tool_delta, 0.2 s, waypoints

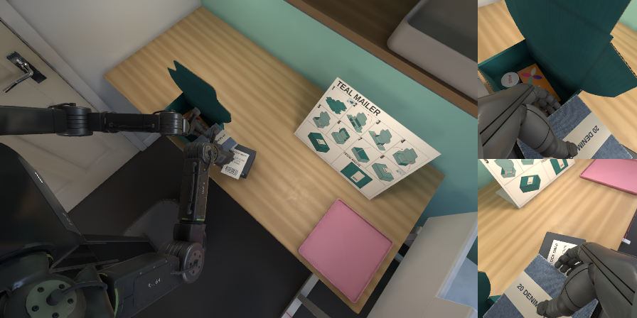R -56 791 335, -13 72 68, 76 51 -39, 55, tips 13 6 105, 17 73 105, 3 73 105, -10 73 102, -23 75 92. L -117 791 397, 67 72 -15, 37 -51 -77, 55, tips 12 -6 105, 18 -73 105, 4 -73 105, -10 -73 102, -23 -74 92. Base. Camera 1736, 1 94 34, 100 -1 0

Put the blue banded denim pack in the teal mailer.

R501497502501500500485t500500500i500499500m500490499r500500500l500500500 L501503501499501499486t500499500i500500500m500510499r500500500l500499500 B498502502
